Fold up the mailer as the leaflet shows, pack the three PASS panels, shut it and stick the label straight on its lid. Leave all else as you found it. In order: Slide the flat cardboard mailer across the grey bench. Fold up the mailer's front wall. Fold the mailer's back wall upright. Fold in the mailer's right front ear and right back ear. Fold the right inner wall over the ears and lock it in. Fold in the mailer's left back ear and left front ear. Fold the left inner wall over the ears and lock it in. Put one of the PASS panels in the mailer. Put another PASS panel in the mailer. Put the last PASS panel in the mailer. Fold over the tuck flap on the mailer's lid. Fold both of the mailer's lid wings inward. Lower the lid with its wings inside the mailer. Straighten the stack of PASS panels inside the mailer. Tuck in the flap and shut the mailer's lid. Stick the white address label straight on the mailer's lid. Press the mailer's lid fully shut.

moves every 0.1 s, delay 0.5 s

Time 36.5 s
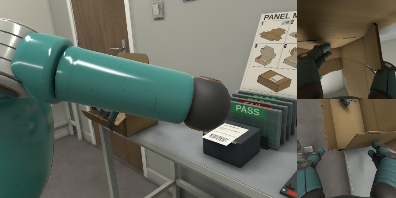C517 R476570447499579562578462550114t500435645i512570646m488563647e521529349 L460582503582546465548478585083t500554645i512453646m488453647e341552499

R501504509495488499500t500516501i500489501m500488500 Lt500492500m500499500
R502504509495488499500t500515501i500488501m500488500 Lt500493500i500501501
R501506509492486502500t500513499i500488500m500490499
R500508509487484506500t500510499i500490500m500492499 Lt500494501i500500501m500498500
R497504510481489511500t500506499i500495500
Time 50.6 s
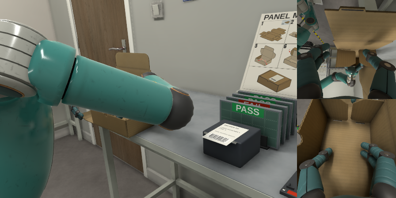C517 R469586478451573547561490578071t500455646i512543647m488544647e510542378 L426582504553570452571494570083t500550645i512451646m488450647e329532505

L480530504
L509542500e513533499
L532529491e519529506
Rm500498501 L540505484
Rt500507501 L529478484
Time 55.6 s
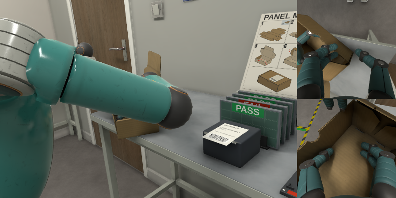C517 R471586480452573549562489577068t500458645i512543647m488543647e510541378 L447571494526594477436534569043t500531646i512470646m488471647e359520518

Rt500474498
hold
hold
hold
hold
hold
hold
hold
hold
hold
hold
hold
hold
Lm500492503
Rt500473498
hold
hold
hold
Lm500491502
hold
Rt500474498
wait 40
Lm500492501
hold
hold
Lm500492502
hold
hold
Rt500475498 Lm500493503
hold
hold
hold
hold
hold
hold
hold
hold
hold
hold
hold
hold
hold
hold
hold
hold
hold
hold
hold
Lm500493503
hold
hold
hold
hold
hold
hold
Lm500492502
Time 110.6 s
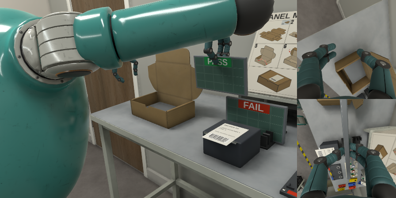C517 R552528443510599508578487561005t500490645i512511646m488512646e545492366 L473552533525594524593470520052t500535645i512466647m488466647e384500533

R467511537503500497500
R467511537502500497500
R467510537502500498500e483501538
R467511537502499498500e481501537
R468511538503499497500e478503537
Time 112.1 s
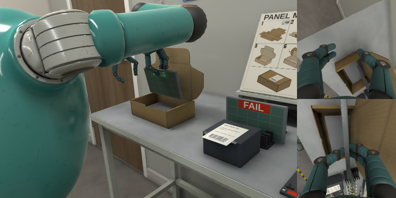C517 R509543491521596517575473560005t500490645i512511646m488512646e527498414 L473552533525594524593470520052t500535645i512466647m488466647e384500533

R503537504511503485500
R501532502511501485500
R499524500508500490500
R499515499505500495500
R500507500
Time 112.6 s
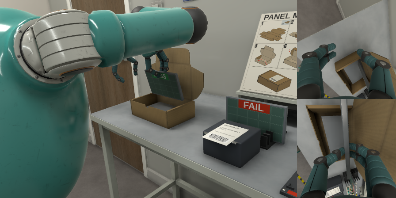C517 R510547492527594521575466557005t500490645i512511646m488512646e527499414 L473552533525594524593469520052t500535645i512466647m488466647e384500533

R500503500t500517492i500485494m500486494
R501504500497500502500t500506498i500495498m500495498
R501506500495500505500t500499500i500501500m500501500
R501507500494500507500t500498500i500502500m500502500e500499501
R500508500493500509500t500500499i500501500m500499500
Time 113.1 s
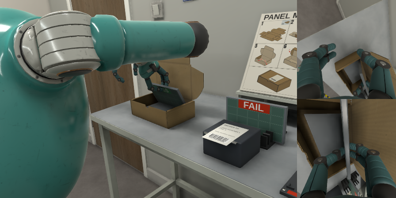C517 R511560493544583534567444549005t500490644i512511646m488512646e528508412 L472552533526594524593469520052t500535645i512466647m488466647e384500533

R500509500492500511500t500500499i500501500m500501500
R499513499490500513500t500498499i500504500m500504500
R499517499491500513500t500487500i500515500m500515500
R498518499493499511500t500493500i500509501m500509501
R499517499494499509500t500487499i500515500m500515500
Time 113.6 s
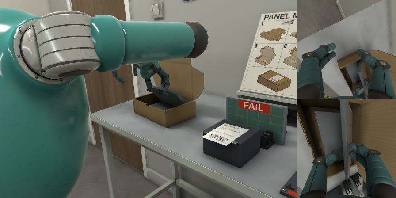C517 R510563493538588528571453552010t500486645i512513646m488513646e527508413 L472552533525594524593470520052t500535645i512466647m488466647e384500533

R499516500494500508500i500505500m500505500
R500515501495500506500t500483499i500510500m500511500
R501514501497500504500t500489499i500505500m500505500
R501513500498500503500t500485498i500514500m500514500
R500508500498500502500t500480498i500523500m500521500
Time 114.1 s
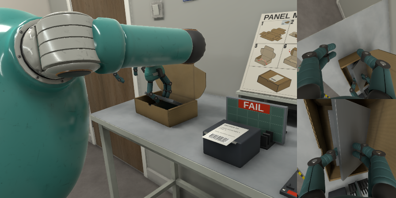C517 R509571492518597514578478558031t500476645i512523647m488523646e526512414 L473552533525594524593470520052t500535645i512466647m488466647e384500533

R498503499t500487500i500518500m500517500
R495502497500500501500t500491501i500510500
R497500497t500497501i500502500m500503500
hold
R500500500t500500501
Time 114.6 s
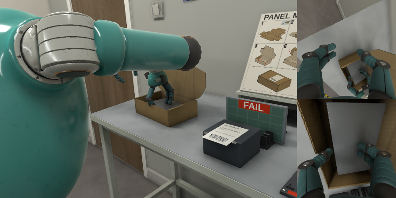C517 R510578492509599506580489559073t500452644i512542647m488542647e523517416 L473552533525594524593470520052t500535645i512466647m488466647e384500533

Rt500501501
R499498500
R499486499t500502500
R498471499t500505500i500496500m500496500e505482500
R499458498502499497500t500512500i500488500m500488500e507475498
R501452498505497494500t500512500i500488500m500488500e509473494 L500500500
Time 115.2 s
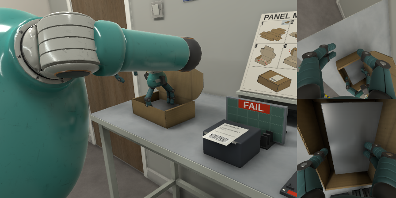C517 R508579491508599506580490559090t500444645i512551647m488551647e523517416 L473552533525594524593470520052t500535645i512466647m488466647e384500533

R502450498511494489500i500488500m500488500
R503454497516492485500t500505500i500488500m500488500
R503455497518491482500t500504500i500488500m500488500
R503455497519490482500t500508500i500488500m500488500
R503456498519490482500t500512500i500488500m500488500
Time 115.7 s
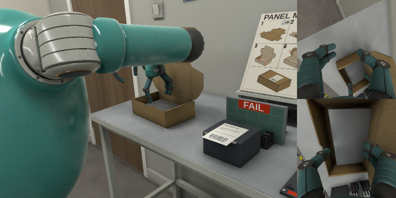C517 R508565490511599509579486560075t500453646i512545647m488545647e525511415 L472552533525594524593470520052t500535645i512466647m488466647e384500533

R504456498518491482500t500512500i500495500m500495500e509479481
R505457498518491482500t500512500i500495500m500495500e508481480
R507459501518491483500t500504499i500496499m500496499e508486480
R517467510516493486500t500510496i500489497m500489497e507494483
R528474520513495489500t500504499i500498499m500498499e506499487
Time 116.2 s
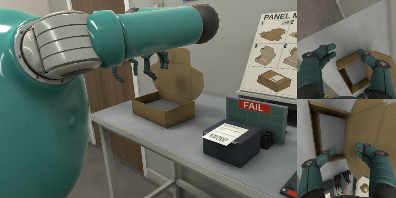C517 R510536490536581546556442559043t500465646i512526647m488526647e534496404 L473552533525594524593469520052t500535645i512466647m488466647e384500533

R536479527511497492500t500511497i500494498m500494498e504502491
R537484529510498494500t500499502i500504502m500504502e503505495
R524489518507498496500t500501500i500499500m500499500
Rt500496502i500504502m500504502
R500499500i500503501
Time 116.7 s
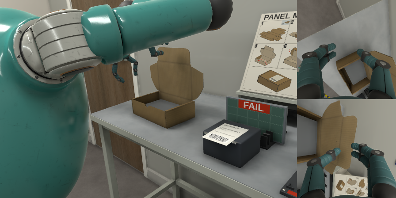C517 R518516494547551572528414543020t500479644i512516645m488516645e538490395 L473552533525594524593469520052t500535645i512466647m488466647e384500533

hold
hold
hold
hold
hold
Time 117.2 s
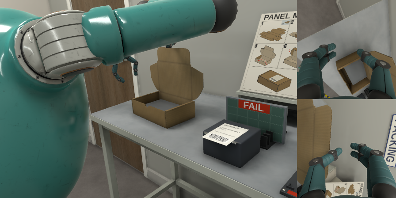C517 R528511502547541578521409535021t500480645i512518646m488518646e539491393 L473552533525594524593470520052t500535645i512466647m488466647e384500533

hold
R500501501
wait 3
R501508499500501500500
R502515498
R495513494
R486506489
R483507487t500496501
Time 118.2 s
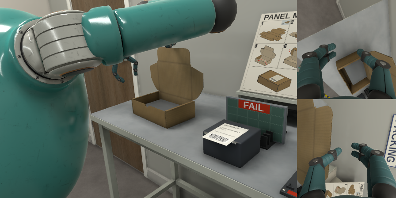C517 R528511503547541578521409535024t500479645i512520647m488520647e539492393 L473552533525594524593470520052t500535645i512466647m488466647e384500533

R485509488t500494502
R492515493t500492502e500505501
R499522499t500490503e500509501
R503530502t500486504e500515501
R505538503t500479507e500521501
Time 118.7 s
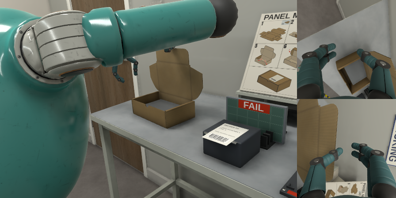C517 R525515500548540578521409534020t500483644i512520647m488520647e539495393 L473552533525594524593469520052t500535645i512466647m488466647e384500533

R507547505t500472509e500526501
R508544506t500473507e500526501
R506535504t500482503e499521500
R504532502e498519500
R503520501t500491502
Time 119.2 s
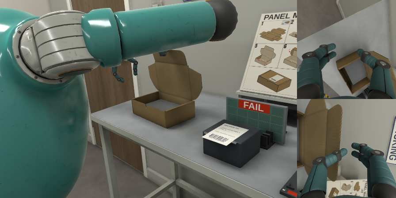C517 R521519497548539579521408533008t500496639i512520647m488520647e539497393 L472551532526594524593469520052t500535645i512466647m488466647e384500533

Rt500497501
R502502501t500502500
Rt500504499
Rt500506499
Rt500506499
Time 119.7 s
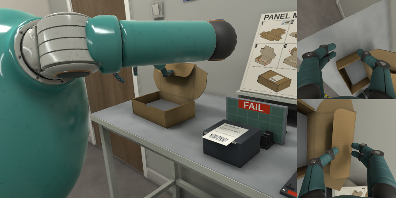C517 R523541499548541578521409535036t500467648i512520647m488520647e539510393 L472551533526594524593469520052t500535645i512466647m488466647e384500533

Rt500506499
Rt500505499
Rt500505499
hold
hold
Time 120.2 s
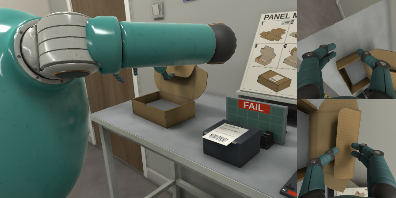C517 R524542499548541578521409535031t500472647i512520647m488520647e539510393 L472552533525594524593469520052t500535645i512466647m488466647e384500533

R502502478t500492500i500508500m500509500
R504504457499500501500t500483500i500514500m500514500
R511505449494501504500e513489457
R517506451488503508500t500492500m500508499e510477459
R521506455483504512500m500504499e507471461
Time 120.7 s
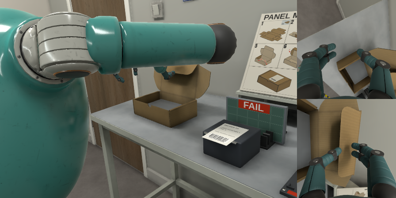C517 R524542499548541578521409535023t500480645i512520647m488520647e539510393 L472552533525594524593469520052t500535645i512466647m488466647e384500533

R524507456480504514500e504470463 L502501502
R525508456479504515500m500499500e501472466 L512501508500501500500
R526507457479504515500e499475470 L524499515500503500500
R525505464480503514500 L536499521500506500500
R525507474482500513500 L543501523500511500500
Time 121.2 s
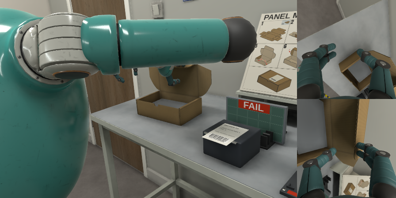C517 R530544477546553571529415545053t500465645i512534647m488535647e545502372 L473551533526594524593469520052t500535645i512466647m488466647e384500533

R526504500489491508500 L547499519501521499500
R527503525496481503500 L547500513501530499500
R526504539499476500500 L542500506500532499500
R524503542500475500500 L536500500500531499500
R514502540501473500500 L527499493501529499500
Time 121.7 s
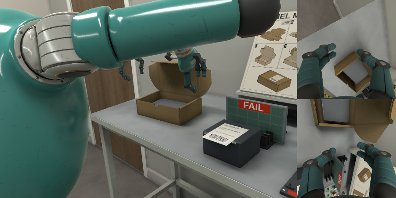C517 R542548456534583545550444566053t500465645i512535647m488535646e545492359 L482552539526594522594470516052t500535645i512466647m488466647e392502533

R504501536501470499500 L520499487501527499500
R495500533501467499500 L517499484500526499500
R490500530501469499500e493508535 L516500485500524499500
R493501519501480499500e495503523 L510499491500515500500
R498500507
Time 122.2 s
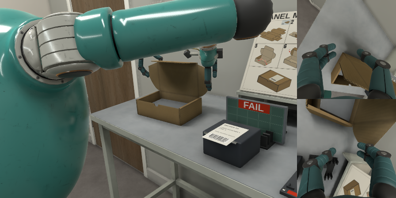C517 R555550468514590542529455585053t500465645i512535647m488534646e545495368 L505551544534594507590470469052t500535645i512466647m488466647e412505529

hold
hold
L500500501
hold
hold
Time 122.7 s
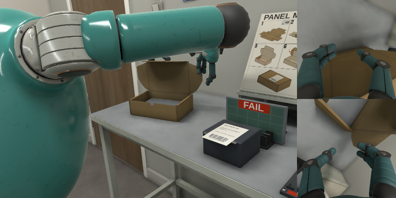C517 R553550484491589545483454587052t500465645i512534647m488534646e542500385 L514551537534594492569469434052t500535645i512466647m488466647e422506525

hold
R497500521500492500500 L486500505500489500500
R495500541500486500500m500501501 L472500509500479500500
R491500543499486500500 L471500510500480500500
R494500532500489499500 L479500508500485500500
R496500526500491500500 L484499504500487500500
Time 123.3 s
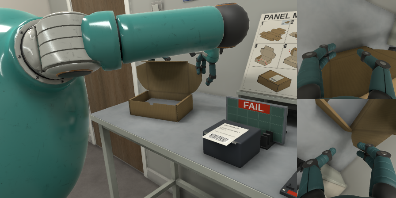C517 R553550484491589545483454587052t500465645i512534647m488534646e542500385 L514551537534594492569469434052t500535645i512466647m488466647e422506525

R497501523500493500500 L485500504500488500500
R495500514500501499500m500500499 L483499503500484500500
R495498502500511499500 L481499500500479501500
R496497491500519500500 L483497494500476501500
R494497487500523500500e522491466 L488497490500475501500
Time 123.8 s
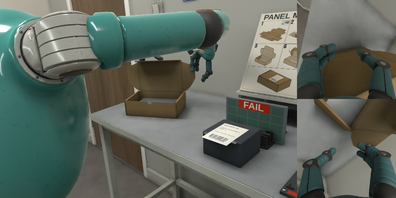C517 R551550500483589542467455583052t500465645i512534647m488534647e533502405 L503551541535594502584469455052t500535645i512466647m488466647e409505530

R491498488500525500500 L492497488500475500500
R488498491501526500500 L495497487500474500500
R484498495502524500500 L499498485500474500500
R481500496504523499500 L504499482501475499500
R480504495507519497500 L505501479503477497500m500500499
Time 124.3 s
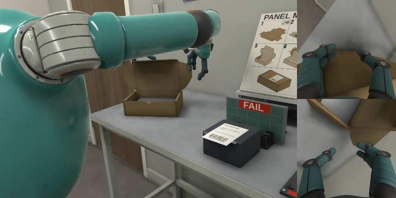C517 R549549504487589543475455586052t500465645i512534647m488534646e531501408 L494550541532594514594469485052t500535645i512466647m488466647e401503532

R478507491510515494500 L504504475505479496500
R479510484514509492500 L496507472508486494500
R480513476517504490500 L487509471510495493500
R482516473519501489500 L481511472511499493500e493505502
R483516475519500488500 L481512474511500492500
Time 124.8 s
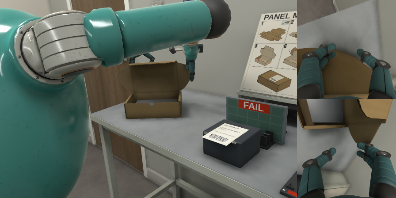C517 R541549500512587549516450585052t500465645i512534647m488534646e538494396 L493549533523593530588467533052t500535645i512466647m488466647e407503530

R486518479518500489500 L481519477511500494500m500500501
R490518483516500490500e501539478 L483524483510500494500
R495510490511500493500e499524486 L490513489507500495500
R498503496
hold
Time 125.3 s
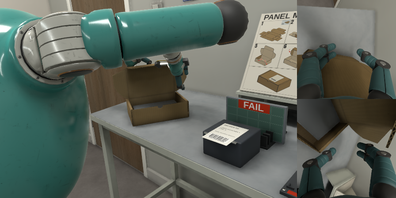C517 R531555489531565569514425564052t500465645i512534647m488534646e543504381 L488551519528583548577450540052t500535645i512466647m488466646e408505530

L500502501501500500500
hold
hold
hold
hold
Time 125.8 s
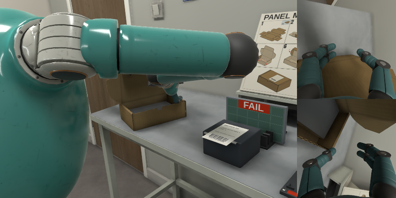C517 R527561483538547580504413549052t500465645i512534647m488534646e543515375 L483558512534575557573441534052t500535645i512466647m488466647e408510529

R497500494490492501500t500507500i500493500m500494500 L495498512
R494499488480485502500t500512500i500488500m500488500 L490496525
R493498486477482503500t500512500i500488500m500488500 L487495530
R492501487476482504500t500503499i500497499m500498499 L488495531499502501500
R492502489476482504500t500511497i500491498m500492498 L492492537495509505500
R490503491475482504500t500503500i500498500m500498500 L495489542491517510500
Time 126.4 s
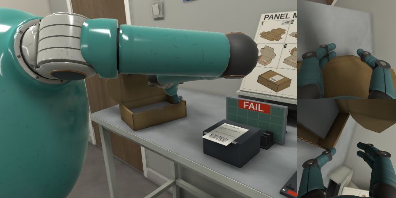C517 R527561483536548580504414551052t500465645i512534647m488534646e544511374 L483558513534575557573441534052t500535645i512466647m488466647e406510530

R488506493475482504500t500511497i500491498m500491498 L497487545489521512500
R487509495476482504500t500497501i500501501m500500501 L498486546489522512500
R486512495476482504500 L499487546489522511500
R485511496477483504500 L499487542490521510500
R489506498486489502500t500498501 L499492526494514507500
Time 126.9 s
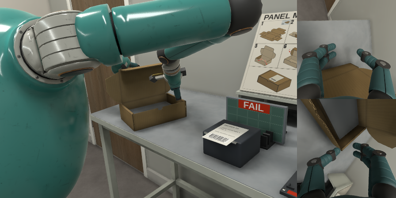C517 R524562476512577562488439578029t500477645i512523646m488524646e544490376 L477555528534577553577444531052t500535645i512466647m488466647e392504533

R496502499495495501500
R500500498
L500500499500500500500
hold
hold
